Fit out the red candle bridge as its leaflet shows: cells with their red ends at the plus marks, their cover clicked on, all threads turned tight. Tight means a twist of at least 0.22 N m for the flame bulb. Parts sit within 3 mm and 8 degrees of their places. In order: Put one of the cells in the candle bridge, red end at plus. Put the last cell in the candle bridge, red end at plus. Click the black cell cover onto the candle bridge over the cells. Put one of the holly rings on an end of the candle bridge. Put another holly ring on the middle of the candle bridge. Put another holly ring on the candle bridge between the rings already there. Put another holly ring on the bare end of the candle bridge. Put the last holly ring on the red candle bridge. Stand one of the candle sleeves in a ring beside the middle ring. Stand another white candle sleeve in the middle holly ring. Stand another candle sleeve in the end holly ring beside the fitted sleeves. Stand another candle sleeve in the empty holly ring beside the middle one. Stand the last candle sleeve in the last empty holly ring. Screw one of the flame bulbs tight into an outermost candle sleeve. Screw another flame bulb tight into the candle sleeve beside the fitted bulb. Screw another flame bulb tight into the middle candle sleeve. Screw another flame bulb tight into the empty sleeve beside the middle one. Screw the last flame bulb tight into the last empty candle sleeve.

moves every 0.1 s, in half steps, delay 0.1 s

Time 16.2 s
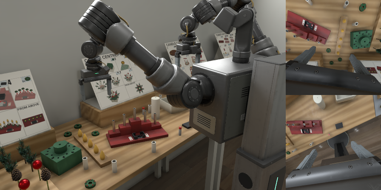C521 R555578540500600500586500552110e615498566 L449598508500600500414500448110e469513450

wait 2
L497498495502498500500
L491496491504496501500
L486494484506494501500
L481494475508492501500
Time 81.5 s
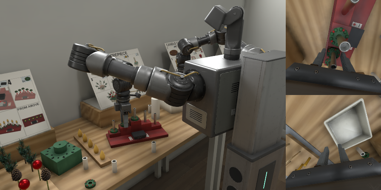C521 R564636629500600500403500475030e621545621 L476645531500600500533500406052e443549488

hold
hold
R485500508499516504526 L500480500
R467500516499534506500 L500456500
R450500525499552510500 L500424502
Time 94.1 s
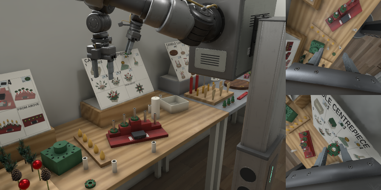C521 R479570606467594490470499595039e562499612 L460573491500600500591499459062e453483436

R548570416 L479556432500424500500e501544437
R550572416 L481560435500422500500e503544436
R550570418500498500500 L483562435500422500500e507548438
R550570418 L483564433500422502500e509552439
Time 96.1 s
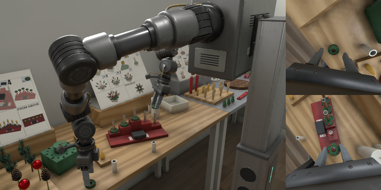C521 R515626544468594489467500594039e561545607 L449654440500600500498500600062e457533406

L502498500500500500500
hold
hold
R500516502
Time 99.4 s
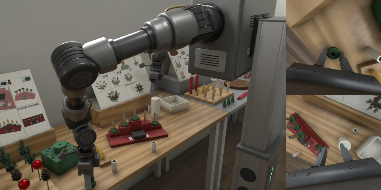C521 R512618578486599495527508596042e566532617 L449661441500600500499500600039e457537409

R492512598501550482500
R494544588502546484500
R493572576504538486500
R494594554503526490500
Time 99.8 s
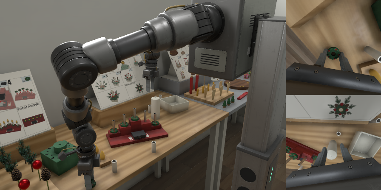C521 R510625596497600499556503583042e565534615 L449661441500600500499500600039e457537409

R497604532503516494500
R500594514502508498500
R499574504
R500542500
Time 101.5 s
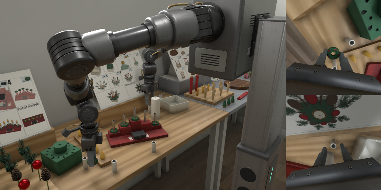C521 R510645600500600500562500578042e563547608 L451643455499600501495499600039e456530409

L527464611498492498500
L531466609500492500500
L535466608500492500500e474496597
L538466604500492500500e478490600
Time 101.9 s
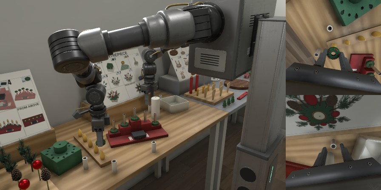C521 R510645601500600500562500578042e563547608 L456636477500600500488500599039e450531425

L544464605500492500500
L548464602500490500500
L552466600500490500500
L557466597500492500500
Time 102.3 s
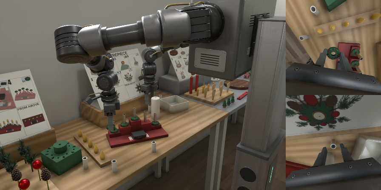C521 R510645601500600500562500578042e563547608 L467628500500600500481500598039e446529451

L563466594500492500500e507486610
L566464590500492500500
L570464589500492500500e522474616
L573466585500492498500e530462617
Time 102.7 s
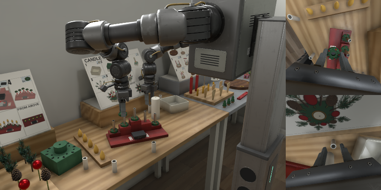C521 R510645601500600500562500578042e563547608 L478622516500600500477500597039e448527468

L577468582500492498500
L580470578500492500500
L582480574500492500500e552476606
L581492570500492500500e556480601
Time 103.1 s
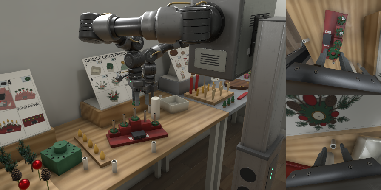C521 R510645601500600500562500578042e563547608 L494615532500600500471500596039e455522490

L559510551500494500500e546498573
L538524530
L517530510
L506528503
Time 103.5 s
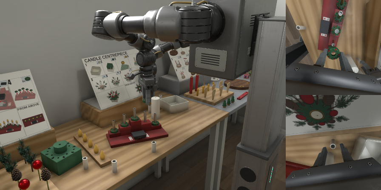C521 R510645601500600500562501578042e563547608 L505619542500600500468500595039e465522506

L502520498
hold
L500500500500498500500
hold
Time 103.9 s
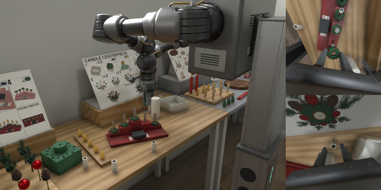C521 R510645601500600500562500578042e563547608 L505621542500600500468500595039e465524506

hold
L491516495
L484532488
L486538488
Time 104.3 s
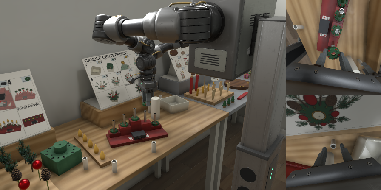C521 R510645601500600500562500578042e563547608 L504623541500600500467500594039e465525506

L493532495
L498528500
L500528500
L500540500
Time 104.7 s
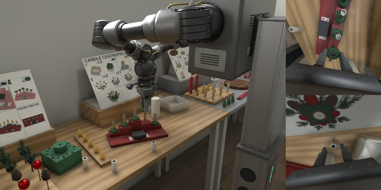C521 R510645601500600500562500578042e563547608 L503630540500600500467500594039e464530504

L500556500
L500566500
L500562500
L500544500e508526501
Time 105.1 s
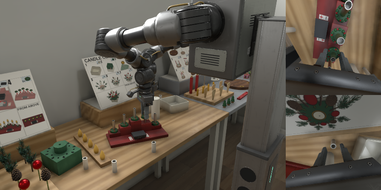C521 R510645601500600500562500578042e563547608 L503642540500600500467500594039e467540504

L500520500502500500514
L500506500
hold
hold
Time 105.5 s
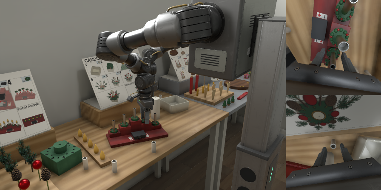C521 R510645601500600500562500578042e563547608 L503645540500600500467500594053e467541504

hold
hold
R500528498 L500478500
R500552498500502500500 L500454500
R502552498 L500426498
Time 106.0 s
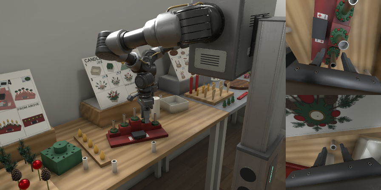C521 R510650600500600500563500578042e562550605 L502641540500600501467499594053e466539504

R500530500502500500460 L503412494498500500489
R500514500502500500460 L505422482
R500504500500500500460 L509446467
R500500500500500500471 L514472433500502500500e480480473
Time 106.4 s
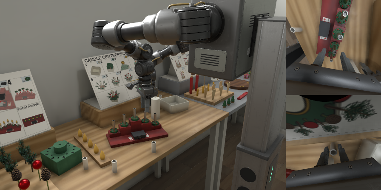C521 R510655601500600500563500578019e561553603 L503626537500600500467500594042e463529502

L517486407500504500500e477490464
L522502388
L524512386498504500500
L525526384498504500500
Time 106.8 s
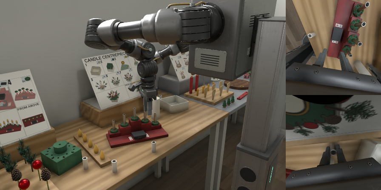C521 R510655600500600500563500578019e561553603 L507625519500600500469499595042e459528496

L523538392500504500500
L521560406500504500500
L517574424
L511576451498502500500e503572454
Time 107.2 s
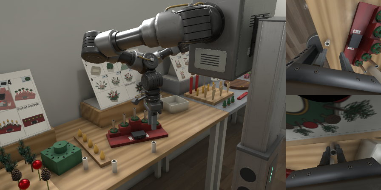C521 R510655600500600500563500578019e561553603 L511637497500600500472500596042e456543484

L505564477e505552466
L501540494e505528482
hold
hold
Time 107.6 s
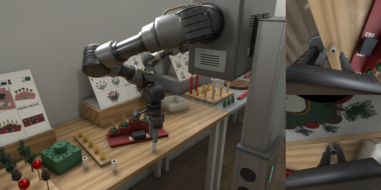C521 R510655601500600500563500578019e561553603 L512645494500600500472500596042e457550480

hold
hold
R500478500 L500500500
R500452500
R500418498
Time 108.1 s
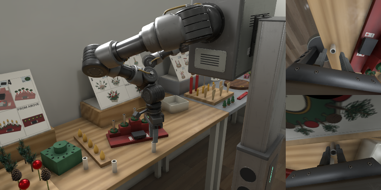C521 R510654600500600500563500578019e561552604 L512645494500600500472500596042e457550480

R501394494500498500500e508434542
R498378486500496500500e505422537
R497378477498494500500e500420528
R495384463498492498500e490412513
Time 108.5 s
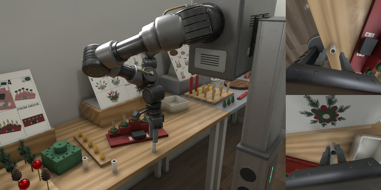C521 R509631598499600501562500579019e564536613 L512645494500600500472500596042e457550480

R493390449498488498500e478398499
R490408426500482498500e461396476
R489428406500478498500e457422462
R487456389500474498500e451456449
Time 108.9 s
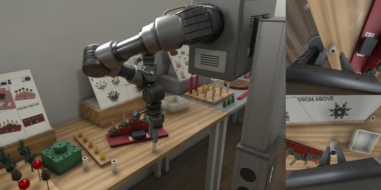C521 R508611587499600501554500584019e558518610 L512645494500600500472500596042e457550480

R487482381498472500500
R485500379498472500500
R485512379500472500500
R485516379500472500500
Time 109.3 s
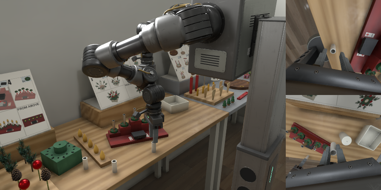C521 R505608564500600500537500593019e548517597 L512645494500600500472500596042e457550480

R484518383500472500500
R489522408500478500500
R492524440500486500500
R496522473498494502500
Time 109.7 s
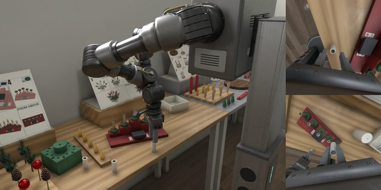C521 R502612543500600501520499598019e540521582 L512645494500600500472500596042e457550480

R499518492e495506491
R502512502
hold
hold
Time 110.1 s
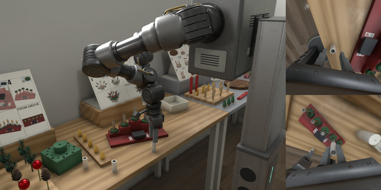C521 R502615541500600500519500598019e540522582 L512645494500600500472500596042e457550480

hold
hold
R502516498
R505530497
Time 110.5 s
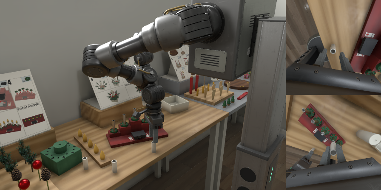C521 R502615540500600500519500598019e540523581 L512645494500600500472500596042e457550480

R505536497
R502530498
R500522500
R500516500
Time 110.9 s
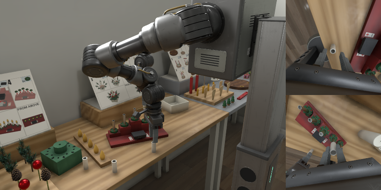C521 R502621540500600500519500598019e540527581 L512645494500600500472500596042e457550480

R500516500
R500516500
R500510500
hold
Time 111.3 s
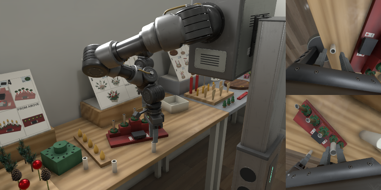C521 R502625540500600500519500598019e540529580 L512645494500600500472500596042e457550480

hold
R500524500
R500548500
R500558500e506554489
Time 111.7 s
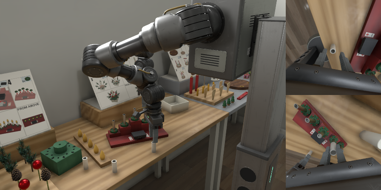C521 R502628540500600500519500598019e540533579 L512645494500600500472500596042e457550480

R500548500e507548491
R502532500
R500514500502500500513
R500504502
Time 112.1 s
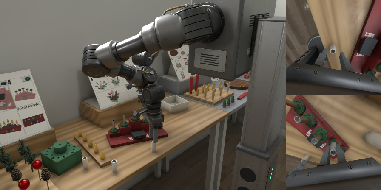C521 R502636540500600500519500598019e541539578 L512645494500600500472500596042e457550480

R500500500500500500500
hold
hold
hold
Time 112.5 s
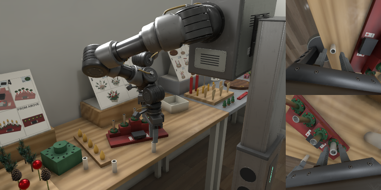C521 R502637540500600500519500598032e541540577 L512645494500600500472500596042e457550480

R500480500 L502526498
R500456502500500500510 L502550498
R501426508500498500500 L502552498
R505408519500496500500 L500532500502500500460
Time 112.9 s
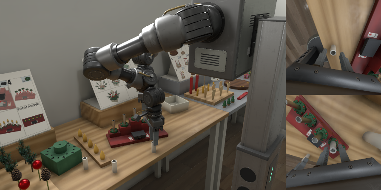C521 R502633540500600500519500598032e541537578 L512650494500600499472500596042e458554478

R512408546500494500500 L500514500502500500460
R520424574500490500500e526436572 L502504500500500500463
R527450595500488498500e534434575
R529472607500486498500e542444577
